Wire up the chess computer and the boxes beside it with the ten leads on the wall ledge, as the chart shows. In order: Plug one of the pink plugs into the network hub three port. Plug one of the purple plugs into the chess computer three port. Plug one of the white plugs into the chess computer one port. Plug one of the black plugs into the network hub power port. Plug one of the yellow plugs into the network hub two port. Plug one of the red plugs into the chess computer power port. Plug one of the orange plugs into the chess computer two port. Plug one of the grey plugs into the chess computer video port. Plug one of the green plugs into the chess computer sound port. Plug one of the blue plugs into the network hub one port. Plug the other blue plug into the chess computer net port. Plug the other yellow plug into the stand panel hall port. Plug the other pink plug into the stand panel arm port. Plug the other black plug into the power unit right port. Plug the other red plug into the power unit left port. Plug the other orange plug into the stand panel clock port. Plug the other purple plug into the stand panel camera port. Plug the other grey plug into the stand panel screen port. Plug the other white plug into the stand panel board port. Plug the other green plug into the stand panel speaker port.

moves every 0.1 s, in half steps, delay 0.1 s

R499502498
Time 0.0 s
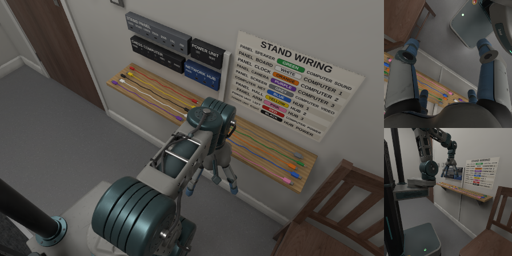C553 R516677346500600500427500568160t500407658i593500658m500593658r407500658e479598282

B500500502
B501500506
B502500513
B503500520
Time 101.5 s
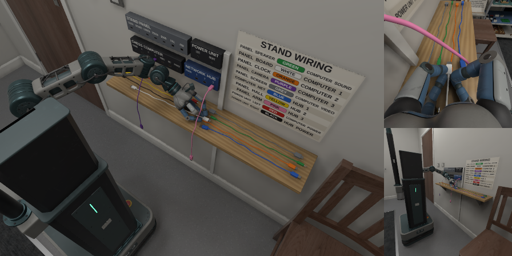C553 R515725441571559462430557458015t500487658i521500624m500520658r483500658e407662449

R495500504
R495500507
R497500505m500501501r499500500
Rm500502501r500500501
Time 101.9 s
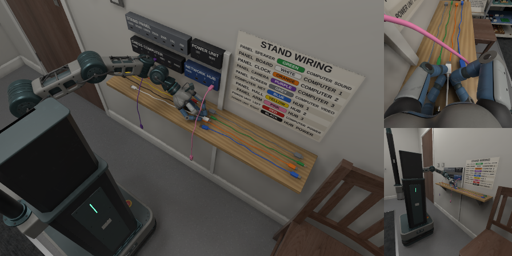C553 R514725441571559462430557458013t500487658i521500624m500518657r480500657e407661449

hold
Rm500499500r502500501
Rr504500500
Rr505500500
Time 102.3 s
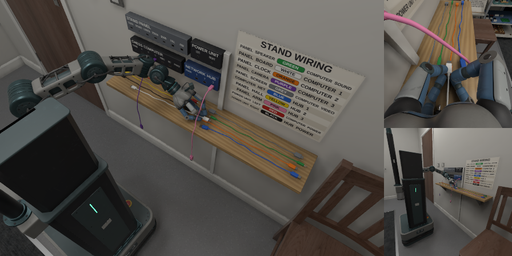C553 R514725442571559462430557458013t500487658i521500624m500519657r482500658e407662449

Rr504500499
Rr500500499
Rr498500500
hold
hold
Rr499500500
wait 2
R502500499
R503502497
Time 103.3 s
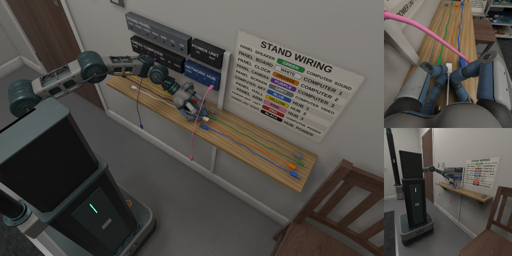C553 R514725442571559461430557458013t500487658i521500624m500518657r482500657e407662449

R503502497
R502500499
Rm500499501r499500500
hold
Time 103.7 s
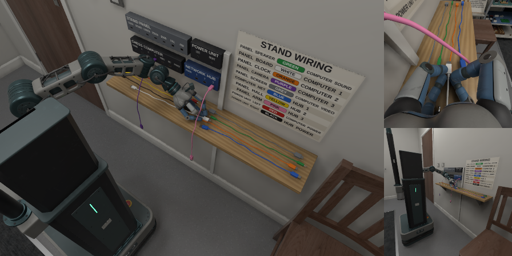C553 R515725441571559461430557458013t500487658i521500624m500518657r482500657e407662449

Rm500501501r503500500
Rm500494500r506500500
Rr506500500
Rr506500500
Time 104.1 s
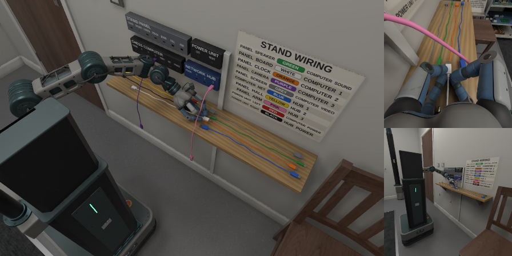C553 R515725441571559461430557458011t500487658i521500624m500516659r485500658e407662449

Rr506500500
Rr507500499
Rr508500498
hold
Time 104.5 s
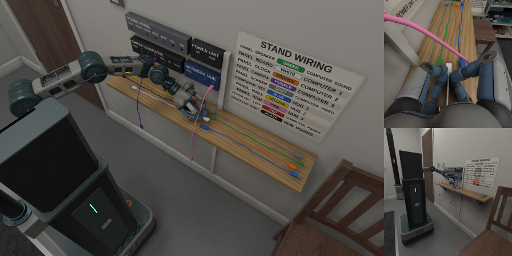C553 R514725441571559461430557458011t500487658i521500624m500516660r487500660e407662449

Rm500495498
hold
hold
R500498500
R496492501
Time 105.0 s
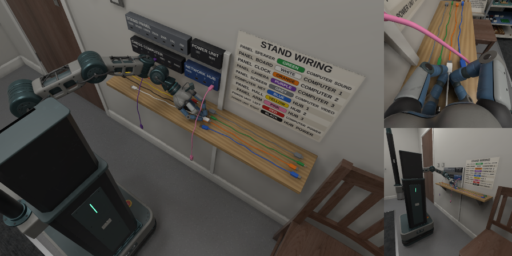C553 R514725441571559462430557458011t500487658i521500624m500516660r487500660e407662449

R484482506
R473470512
R459462516
R450454518
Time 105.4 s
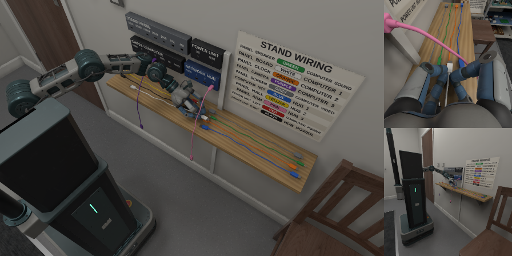C553 R510720443571559462430558458011t500487658i521500624m500516660r487500660e402657449

R447440521500494500500r508500498
R450428518499488498500
R462412511499478498500
R475398505499470498500
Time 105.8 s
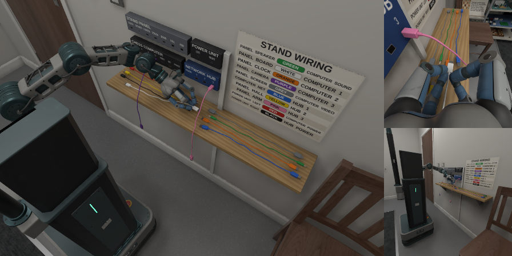C553 R500707447574558466434558453011t500487658i521500624m500516660r488500661e389646446

R489384499497462497500
R496378498499456496500
R499374496499454496500
R501372494502454496500
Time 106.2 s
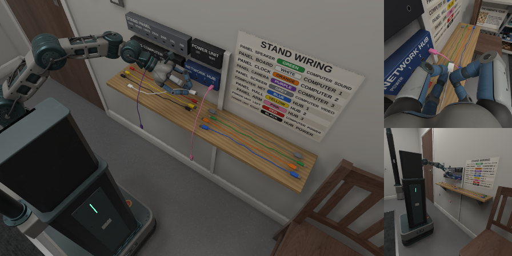C553 R498682448583555489452559435011t500487658i521500624m500517660r488500661e377630431

R501372494502452496500
R500376497502448496500
R499382498502448496500
R494392502503448495500
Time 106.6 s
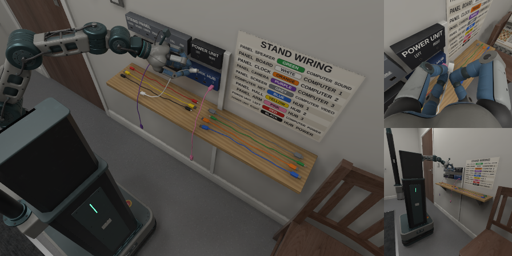C553 R497658448584553515476560424011t500486658i521500624m500517660r488500661e373622421

R481412511503452495500
R467430520503458497500e521498472
R453450534503464497500
R442464543503468497500
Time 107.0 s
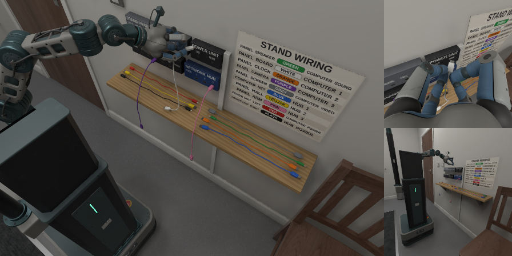C553 R493638451576549542504561421011t500486658i521500624m500517660r488500661e375619414

R436472551504472499500e483482498
R433480554503474500500
R433484554503472500500
R433486551503472500500
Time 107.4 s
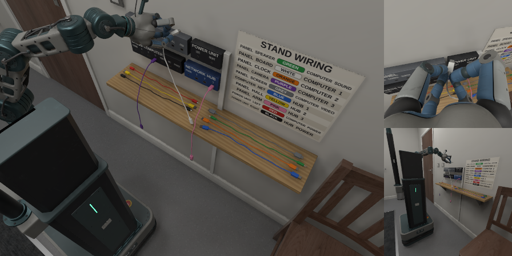C553 R477631463565547560524562425011t500486658i521500624m500517660r488500661e369615413

R440490547503476500500e487488506
R449494542502478499500
R463498531502484499500
R477496516501490502500
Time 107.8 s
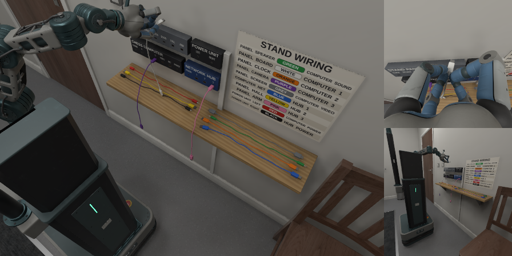C553 R465629473555545570537563431011t500486658i521500624m500517660r488500661e366613414

R488480507501494502500
R494466499
R493466488
R486472477
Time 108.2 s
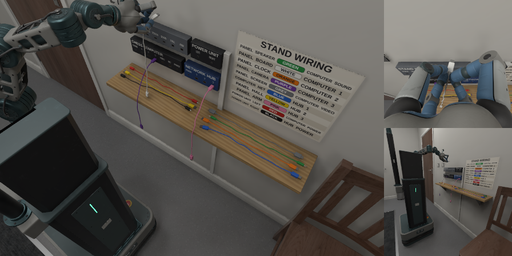C553 R462624474552545572538563433011t500486658i521500624m500517660r488500661e368613414

R479484468
R474496462e476486494
R469500463
R467500467
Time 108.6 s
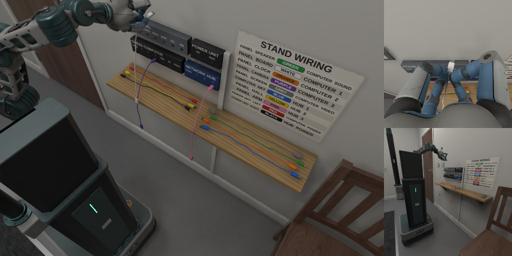C553 R457621467552545572539563433011t500486658i521500624m500517660r488500661e363610413

R455500475
R442500483
R428500492
R421502499
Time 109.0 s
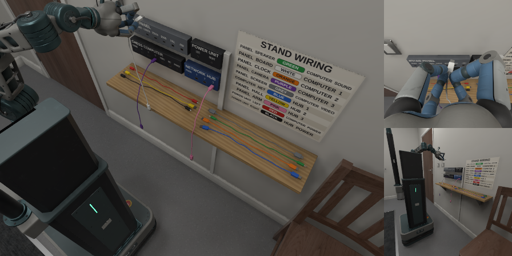C553 R447621462552545573539563433011t500486658i521500624m500517660r488500661e351608412

R419514503
R424528509496500501500e417494510
R431550521494498502500e422500513
R443570535494496502500e432504518
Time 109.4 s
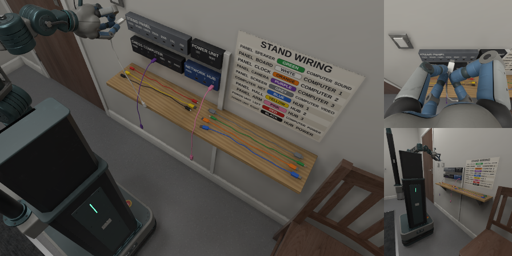C553 R430625463552545572539563432011t500486658i521500624m500517660r488500661e332607413

R453588550494496502500e443506506
R464602564493498504500
R474610571491496505500
R483610574491496505500
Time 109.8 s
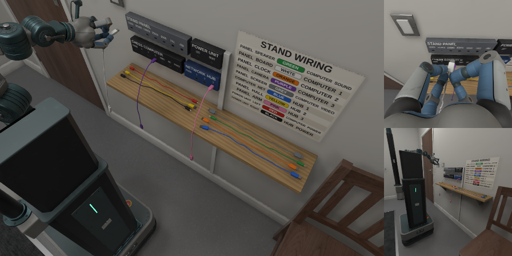C553 R421645475549549572540561431011t500486658i521500624m500517660r488500661e324608412

R502610568493498504500
R516610560493498504500
R526610553493496504500
R532606551493496501500
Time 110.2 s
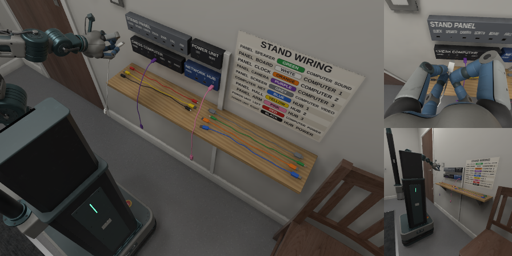C553 R422669489546555570540558429011t500486658i521500624m500517660r488500661e337607414

R534596547494498502500
R534582547496498501500
R532558544
R528538539498500501500
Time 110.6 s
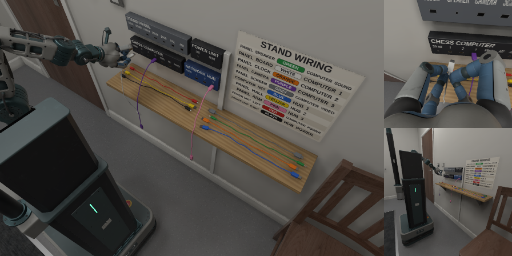C553 R429689499544559568541555427011t500486658i521500624m500517660r488500661e354610423

R519516529
R513504515
R505500506
hold
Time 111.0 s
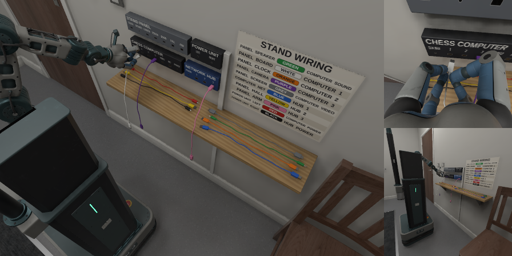C553 R433692504543559568540555427011t500486658i521500624m500517660r488500661e358611426

hold
hold
hold
hold
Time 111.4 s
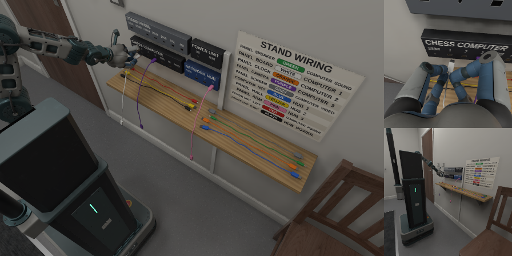C553 R433692504543559568540555427011t500486658i521500624m500517660r488500661e359611426

hold
hold
hold
hold
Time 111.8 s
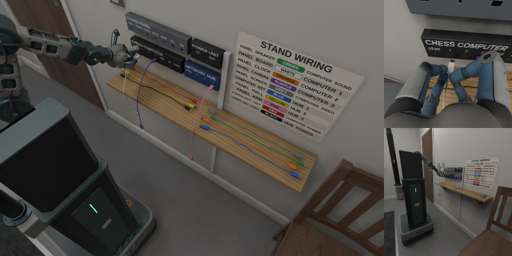C553 R433692504543559568540555427011t500486658i521500624m500517660r488500661e359611426

hold
hold
hold
hold
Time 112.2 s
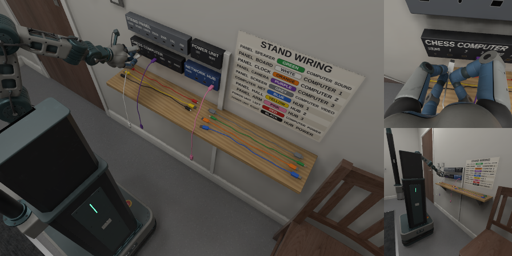C553 R433692504543559568540555427011t500486658i521500624m500517660r488500661e359611426

hold
hold
hold
hold
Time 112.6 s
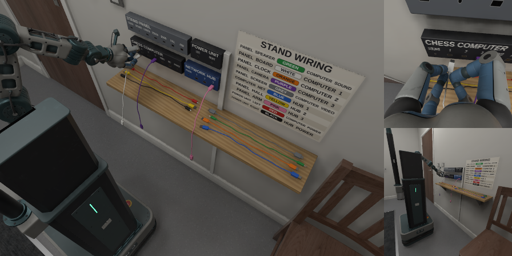C553 R433692504543559568540555427011t500486658i521500624m500517660r488500661e359611426

hold
hold
hold
hold
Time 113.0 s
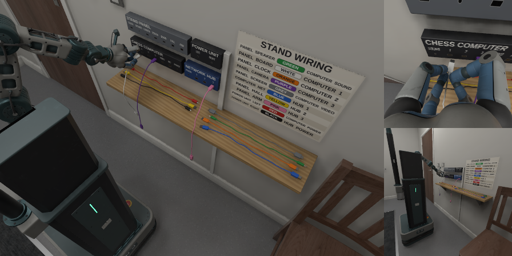C553 R433692504543559568540555427011t500486658i521500624m500517660r488500661e359611426

hold
hold
hold
hold
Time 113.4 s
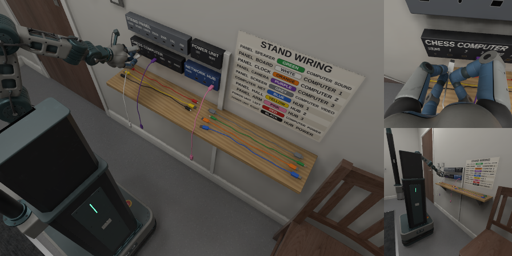C553 R433692504543559568540555427011t500486658i521500624m500517660r488500661e359611426

hold
hold
hold
hold
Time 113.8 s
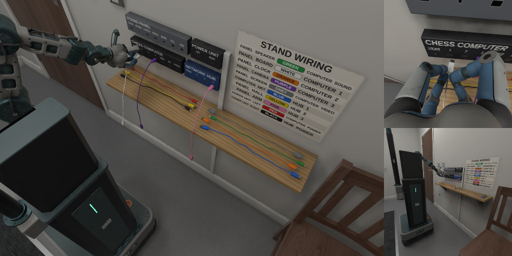C553 R433692504543559568540555427011t500486658i521500624m500517660r488500661e359611426

hold
hold
hold
hold
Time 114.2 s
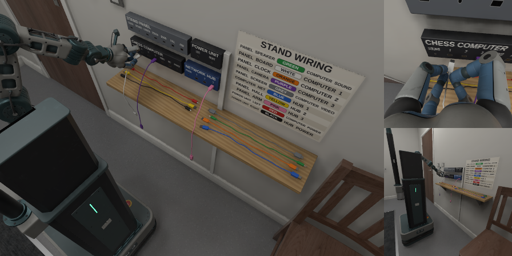C553 R433692504543559568540555427011t500486658i521500624m500517660r488500661e359611426

hold
hold
hold
hold
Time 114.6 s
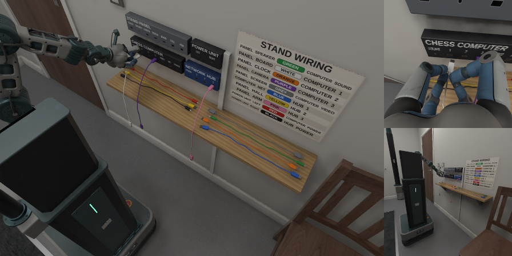C553 R433692504543559568540555427011t500486658i521500624m500517660r488500661e359611426

hold
hold
hold
hold
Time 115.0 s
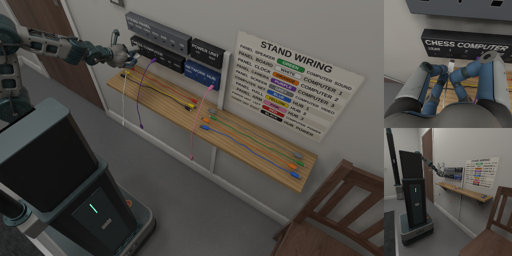C553 R433692504543559568540555427011t500486658i521500624m500517660r488500661e359611426

hold
hold
hold
hold
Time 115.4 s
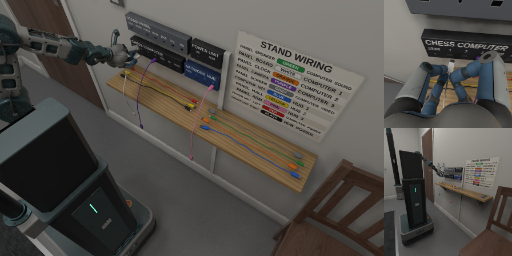C553 R433692504543559568540555427011t500486658i521500624m500517660r488500661e359611426

hold
hold
hold
hold
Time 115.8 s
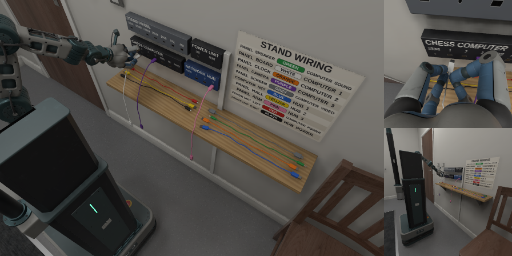C553 R433692504543559568540555427011t500486658i521500624m500517660r488500661e359611426

hold
hold
hold
hold
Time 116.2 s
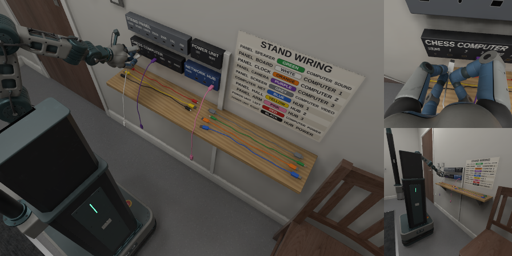C553 R433692504543559568540555427011t500486658i521500624m500517660r488500661e359611426

hold
hold
hold
hold
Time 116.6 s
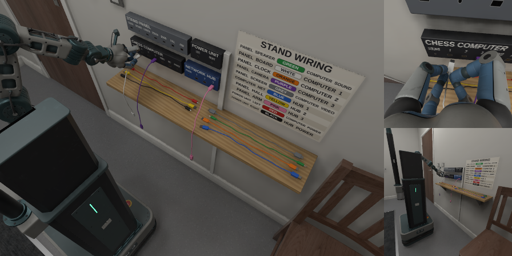C553 R433692504543559568540555427011t500486658i521500624m500517660r488500661e359611426

hold
hold
R503498503498490501500
R504498505494480502500
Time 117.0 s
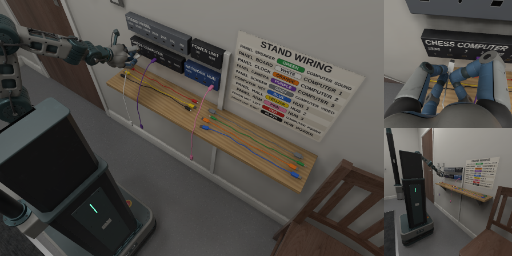C553 R432692504543559568541555427011t500486658i521500624m500517660r488500661e359611426

R509500505493476504500
R505500506494478505500
R503500503495486504500
hold
